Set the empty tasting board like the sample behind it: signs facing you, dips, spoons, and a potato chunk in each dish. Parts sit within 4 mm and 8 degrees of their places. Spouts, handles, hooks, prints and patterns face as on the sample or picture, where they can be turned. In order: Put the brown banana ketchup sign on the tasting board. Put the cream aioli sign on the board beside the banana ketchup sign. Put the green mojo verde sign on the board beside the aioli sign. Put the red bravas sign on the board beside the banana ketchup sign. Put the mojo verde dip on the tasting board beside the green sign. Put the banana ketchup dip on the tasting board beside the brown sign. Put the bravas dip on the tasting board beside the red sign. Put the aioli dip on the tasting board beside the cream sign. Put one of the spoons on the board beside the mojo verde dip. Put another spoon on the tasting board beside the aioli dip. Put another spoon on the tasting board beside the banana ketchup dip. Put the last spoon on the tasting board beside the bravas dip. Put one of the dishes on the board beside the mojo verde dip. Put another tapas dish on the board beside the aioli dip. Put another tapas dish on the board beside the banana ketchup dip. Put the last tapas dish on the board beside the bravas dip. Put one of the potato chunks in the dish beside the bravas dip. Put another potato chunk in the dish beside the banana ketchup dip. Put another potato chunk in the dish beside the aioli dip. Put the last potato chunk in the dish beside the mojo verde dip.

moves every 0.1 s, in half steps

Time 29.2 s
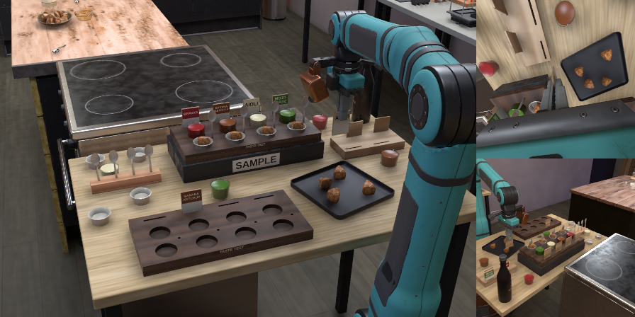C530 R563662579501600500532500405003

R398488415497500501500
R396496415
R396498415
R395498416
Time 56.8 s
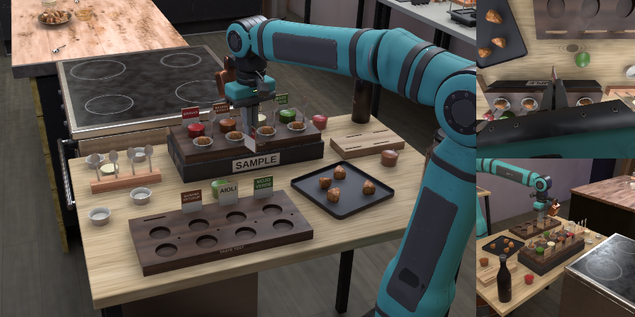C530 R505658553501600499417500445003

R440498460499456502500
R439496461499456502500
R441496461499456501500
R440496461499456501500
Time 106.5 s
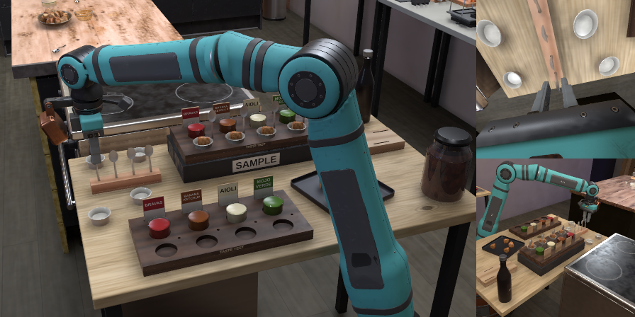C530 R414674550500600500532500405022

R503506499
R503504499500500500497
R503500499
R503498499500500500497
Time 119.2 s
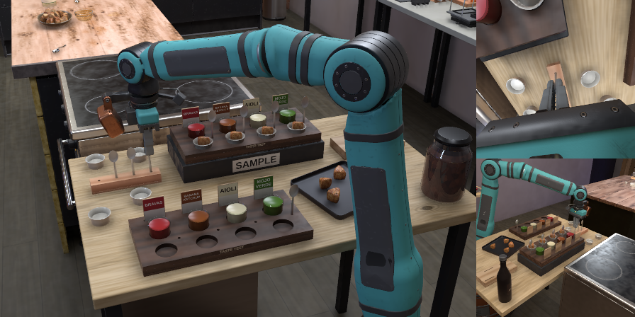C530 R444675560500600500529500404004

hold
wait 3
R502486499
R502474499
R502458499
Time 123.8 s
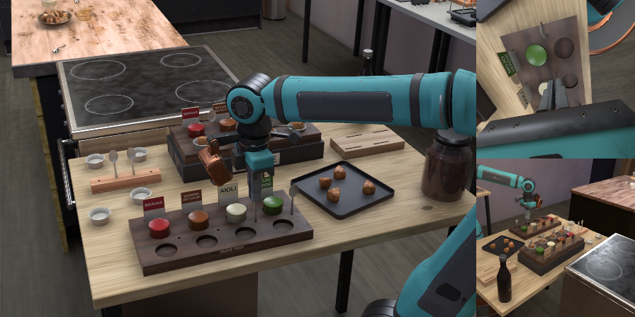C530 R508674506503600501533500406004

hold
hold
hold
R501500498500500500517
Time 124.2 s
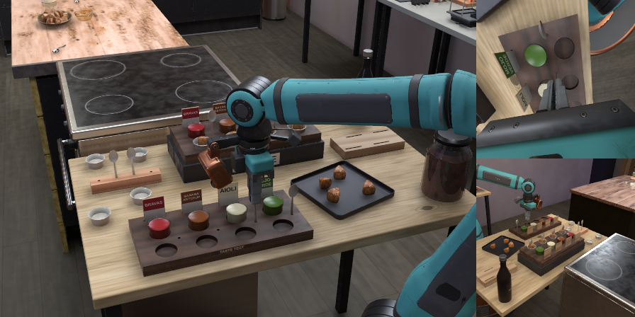C530 R508675506503600501533500406004

hold
hold
hold
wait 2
R500484500
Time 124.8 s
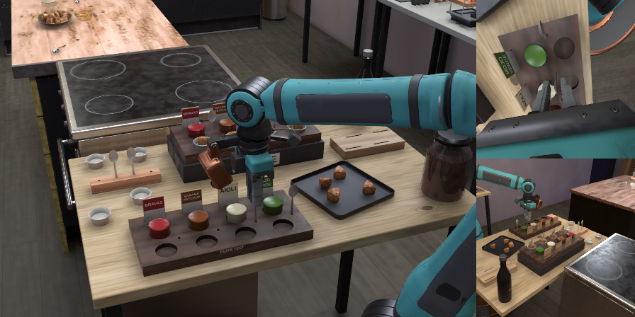C530 R508675506503600501533500406021

R500468500
R497444501
R490428505
R468424519
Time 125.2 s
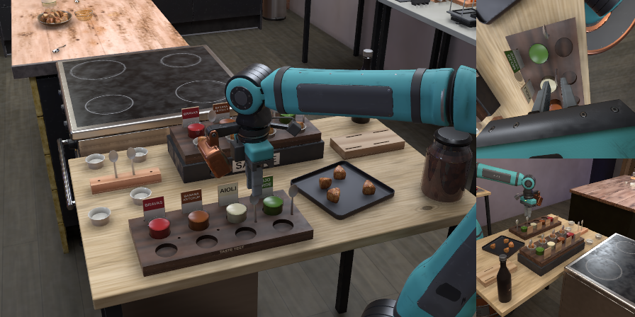C530 R508667507503600501533500406021

R443430537
R417448556500500500500
R401464567
R392480573499500502500
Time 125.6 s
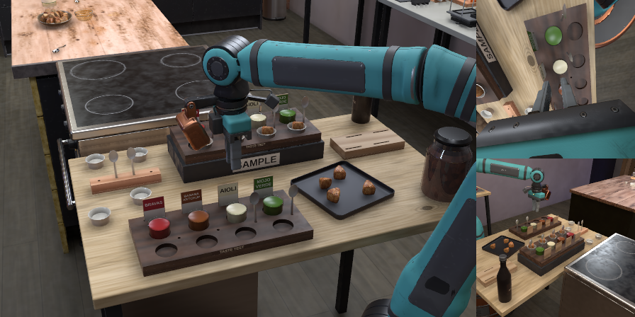C530 R495656516503600501533500406021

R390488572
R390492572
R392492573
R392494573501500503500
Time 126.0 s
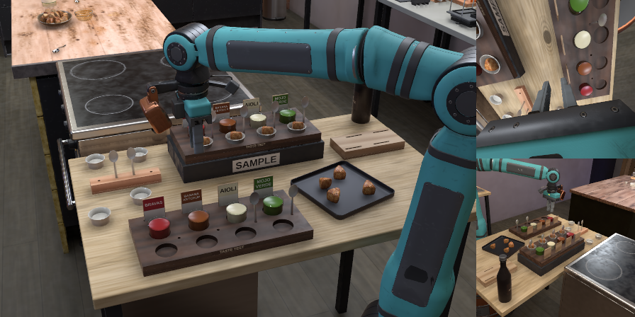C530 R474655529502600500533499405021

R392496573
R392496573
R392498573499500502500
R393506571
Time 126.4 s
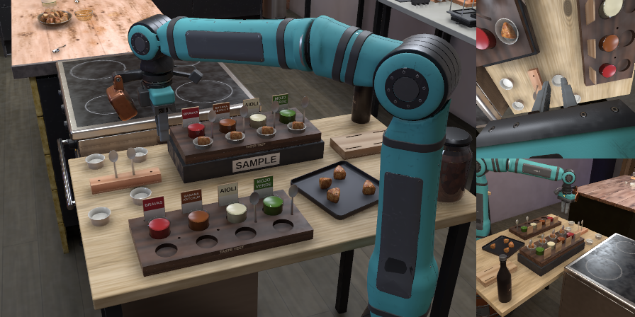C530 R454654543502600500533500405021

R396516570501500504500
R409534562
R427546551
R455548531
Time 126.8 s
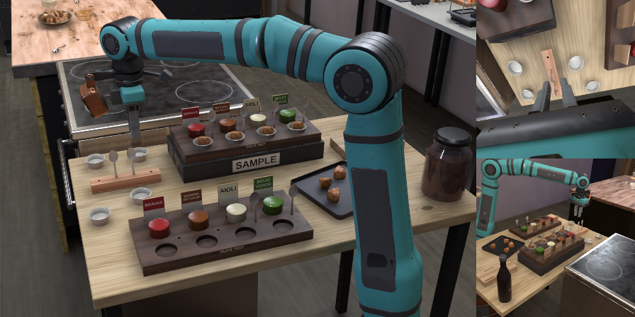C530 R437660555500600500533500405021

R478540514
R497522503
hold
R503500499500500500500
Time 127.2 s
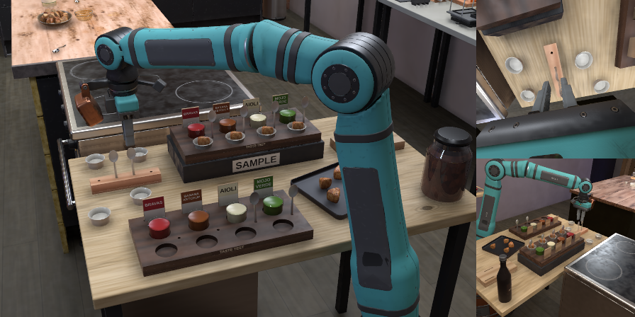C530 R434665557500600500533500405021

R503498499
hold
hold
R503496499
R504494499
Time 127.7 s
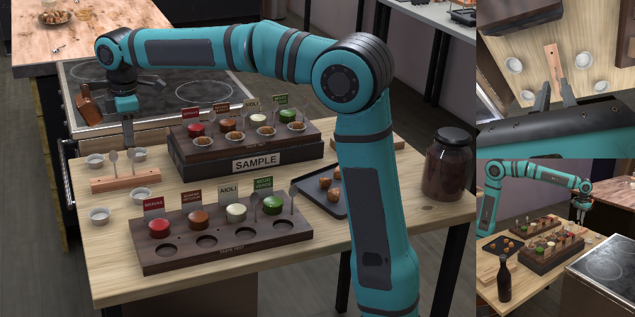C530 R434666557500600500533500405021

hold
hold
hold
R504502499500504500500
R506506500500506500500
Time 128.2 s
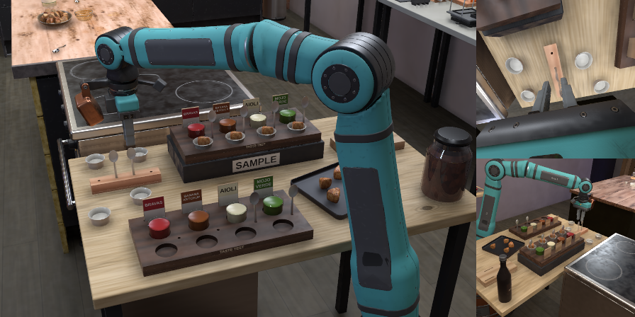C530 R434665557500600500532500405021

R506512500500506500500
R504516499
R503528499
R503536499
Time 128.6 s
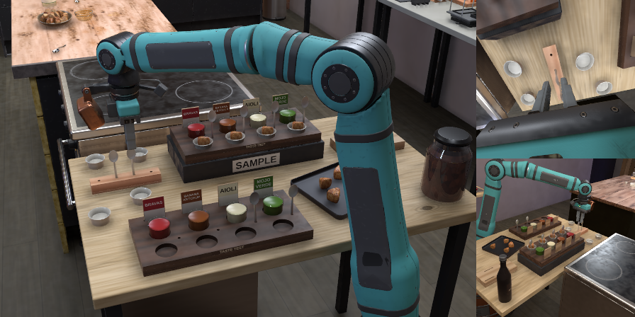C530 R434669557500600500529500404021

R503534499
R503524499499502502497
R503512499
R502506501
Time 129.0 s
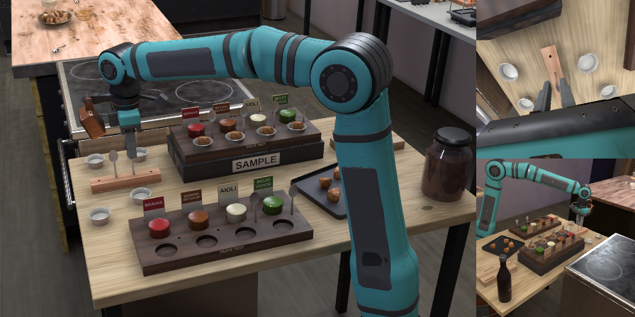C530 R434675557500600500529500404018

R502502499500500500497
hold
R502496499500500500497
hold
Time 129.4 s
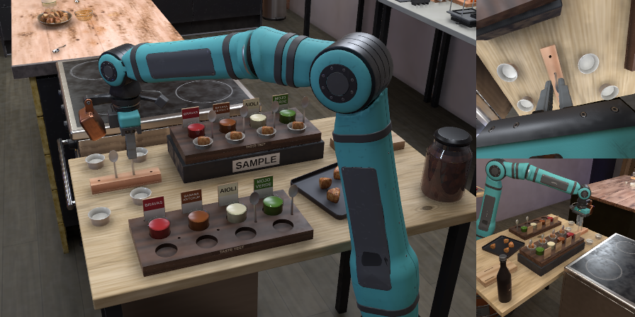C530 R434675557500600500529500404012

R502496501500500500497
hold
R502498499500500500497
hold
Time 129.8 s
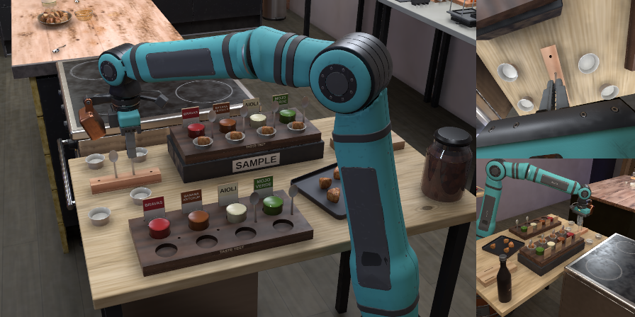C530 R434675557500600500529500404004

hold
hold
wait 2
R505486497
R505472497
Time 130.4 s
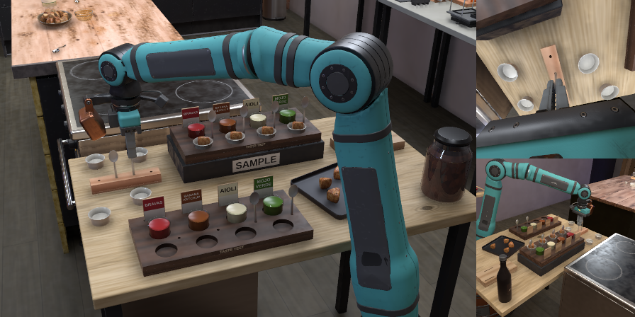C530 R434675557500600500529500404004

R502454499
R503442497500500500507
R509428490
R521420479
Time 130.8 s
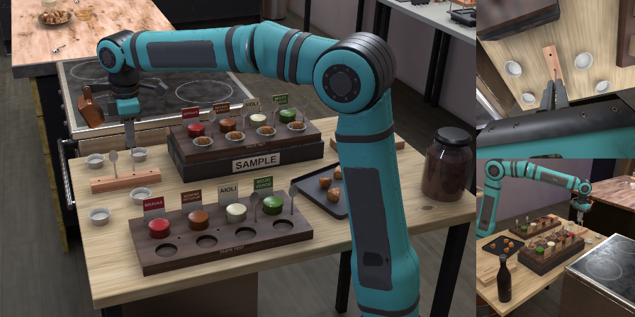C530 R435666556500600500529500404004

R545424455499498502500
R566436432
R584452415
R589468406500498500500
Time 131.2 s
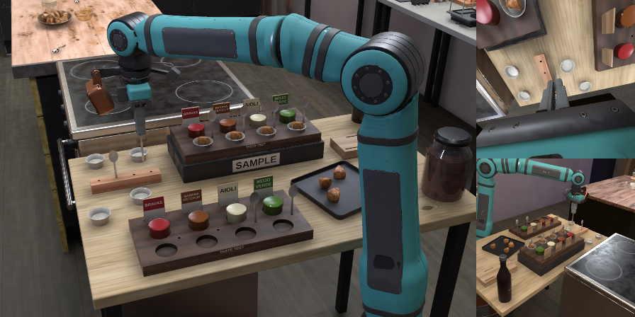C530 R445654546499600500529500404004

R592480405499498502500
R592486405
R593488404497498501500
R594492404
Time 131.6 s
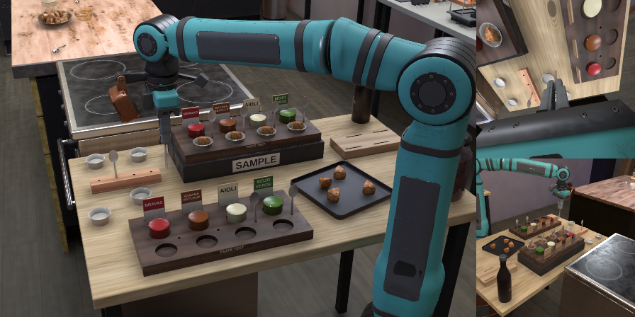C530 R461651528498600500531500405004

R592498404497498501500
R592504404499498502500
R592514406
R589526410499498502500
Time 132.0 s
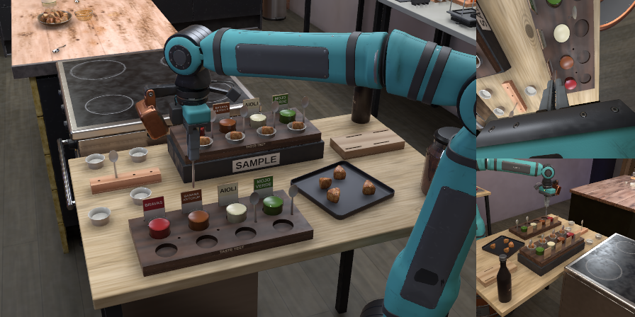C530 R478652511497600500532501405004

R574544426
R555558445
R530558468
R513546486
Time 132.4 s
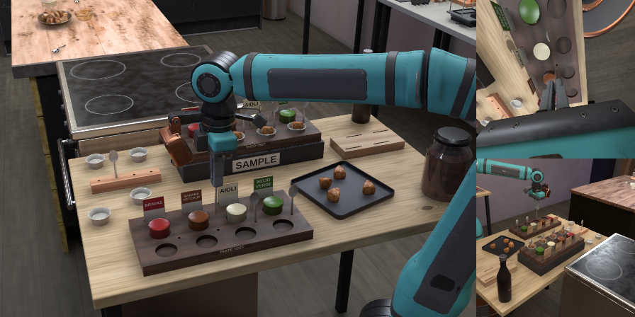C530 R489662500497600499533500405004

R504524495
R501508498
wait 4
R500498500
hold
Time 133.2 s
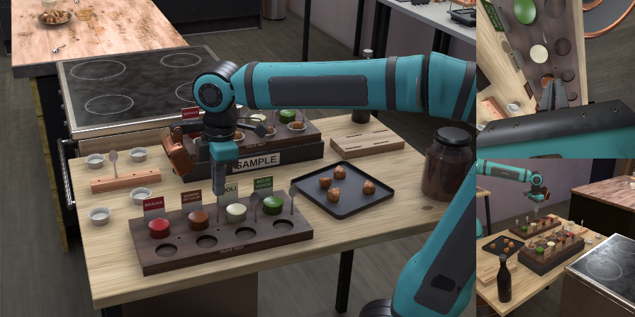C530 R489665500497600499532500405004

hold
R501498498
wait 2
R501502498
R503508497502500501500
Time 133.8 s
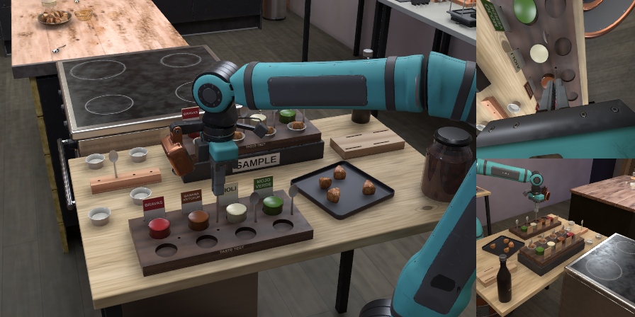C530 R489665500497600499532500405004

R503512497504500501500
R503516497
R503518497
R501522496
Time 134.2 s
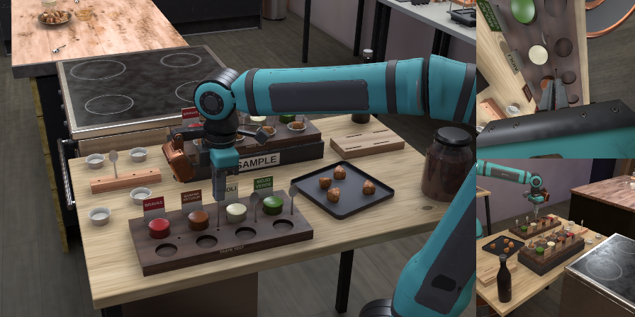C530 R489669499496600500532502405004

R501526498
R501530498
R503528499
R503520499
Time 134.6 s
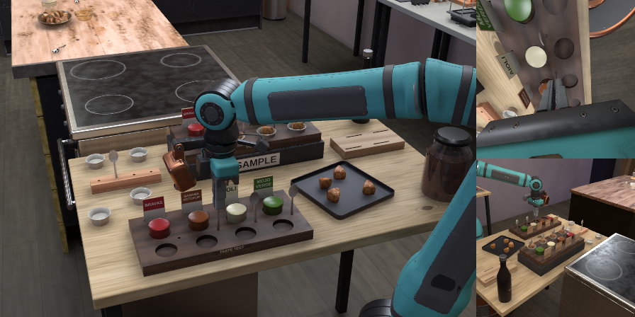C530 R489674499496600500532502405004

R503510499
R501504498
hold
hold
R501498498500500500517
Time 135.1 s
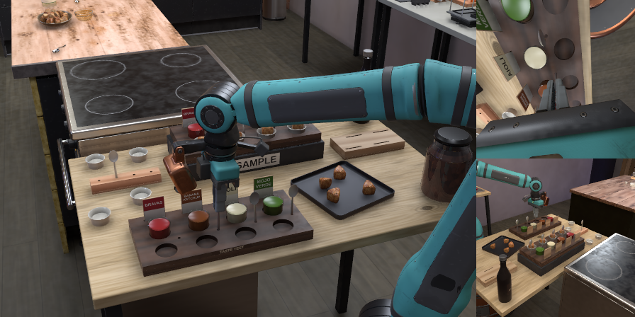C530 R489675499496600501532502405004

hold
hold
hold
hold
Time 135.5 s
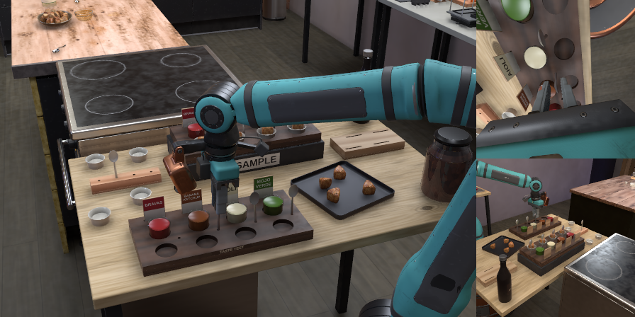C530 R489675499496600500532502405021

hold
R501486498
R501472498
R500448500
R494430504
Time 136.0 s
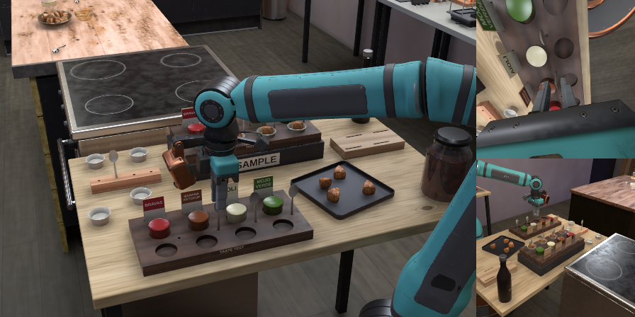C530 R489671499496600500532502405021

R476422519
R454428537
R429446558501500498500
R412462571
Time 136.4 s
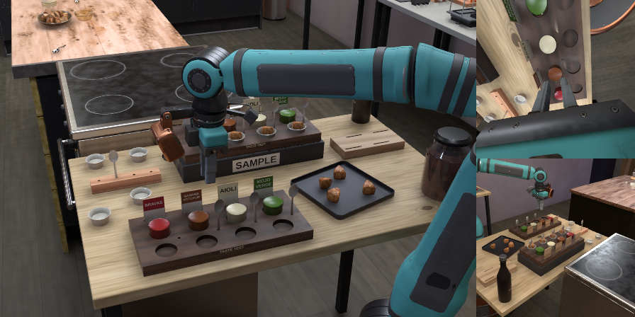C530 R482658505496600500532502405021

R404478577
R403486579501500498500
R403490579
R403492579501500498500
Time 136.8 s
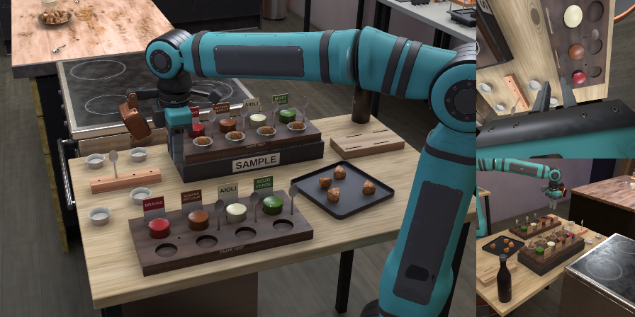C530 R464655520498600500533501405021

R405494579
R405496579
R405498579500500500500
R405500579501500498500
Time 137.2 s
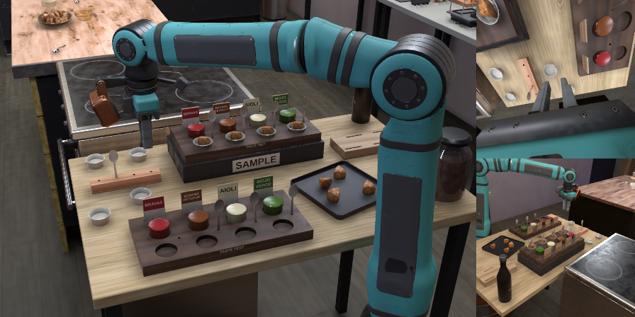C530 R446654535499600500532500405021

R405506579
R408516576
R420534566500500500500
R437548552
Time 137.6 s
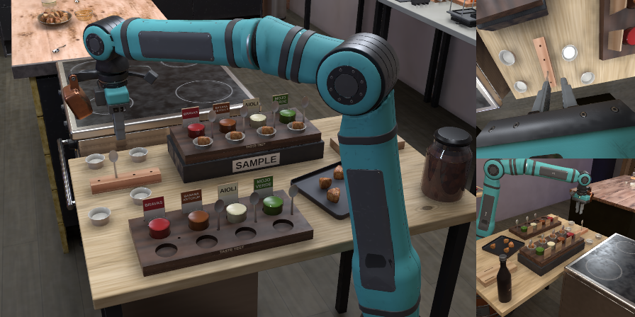C530 R429658549500600500533500405021

R462548531
R484536516
R497518503
hold
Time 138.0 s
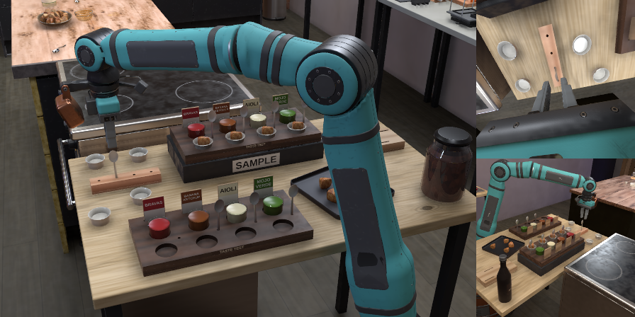C530 R424665553500600500533500405021

hold
R503498499
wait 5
R504496499
hold
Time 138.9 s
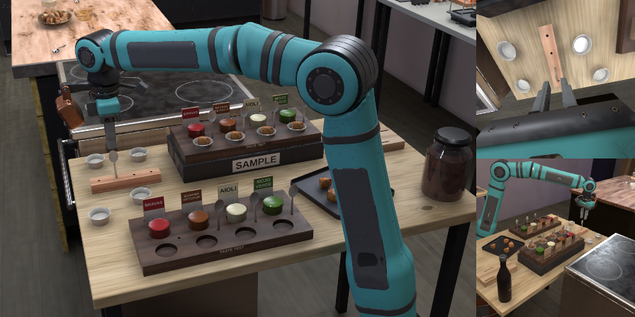C530 R424665553500600500533500405021

hold
hold
R503502499
R502508501500498500500
R504518501
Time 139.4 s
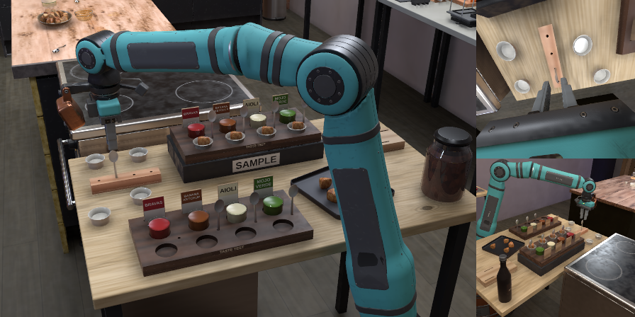C530 R424667553500600500533500406021

R504528501
R504534499
R503534499
R503526499
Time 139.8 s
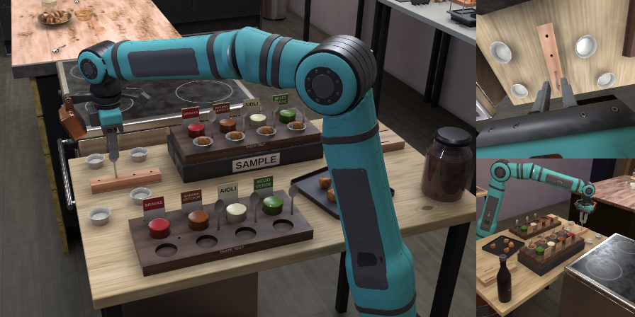C530 R424673553500600500533500406021

R503516499500500500497
R503508499
R503504499500500500497
R503500499500500500497
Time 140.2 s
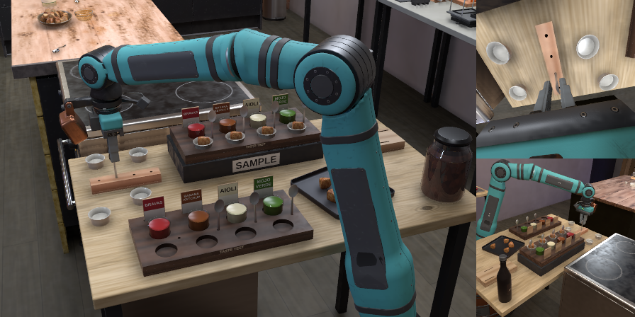C530 R424675553500600500533500406015

R503498499500500500497
R503498499500500500497
R503498499500500500497
R503496499500500500497
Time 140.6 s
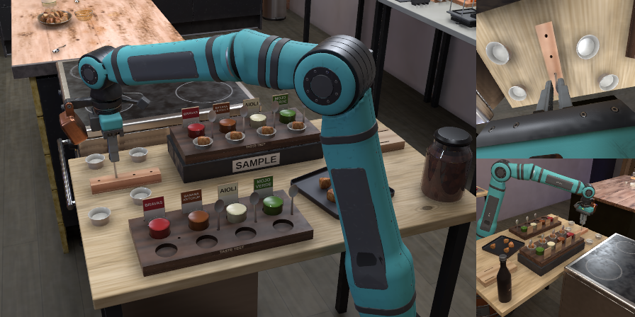C530 R424675553500600500533500406008

hold
R502496501500500500497
hold
hold
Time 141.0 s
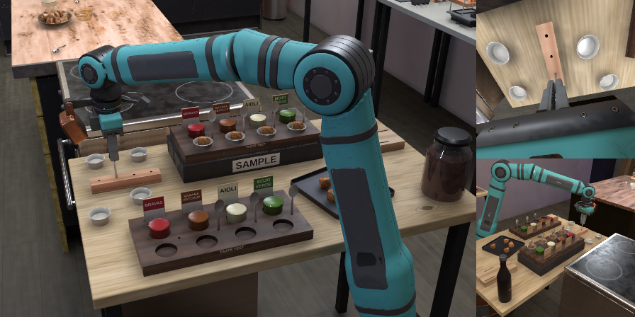C530 R424675553500600500533500406004

R503498499
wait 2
R503486499
R503474499
R503456499
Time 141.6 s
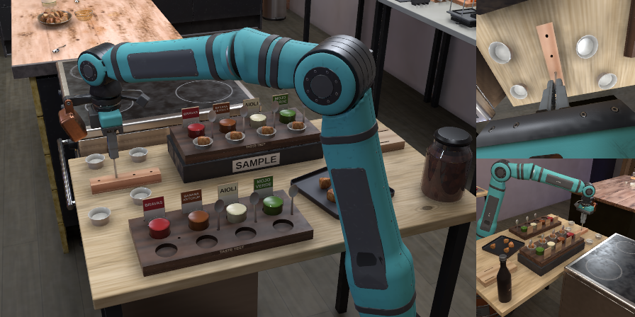C530 R424673553501600500533500406004

R503444497
R507430492
R516422480
R534424457499500502500
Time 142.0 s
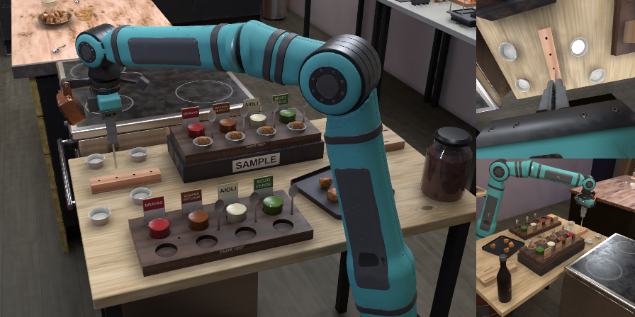C530 R426661551500600500533500406004

R552434431
R567450411
R573464401
R577476398499502502500
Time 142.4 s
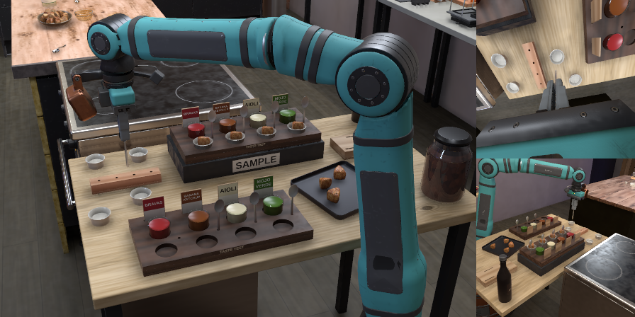C530 R437652535500600500533500406004

R578482398
R578486398
R578490398
R576496395
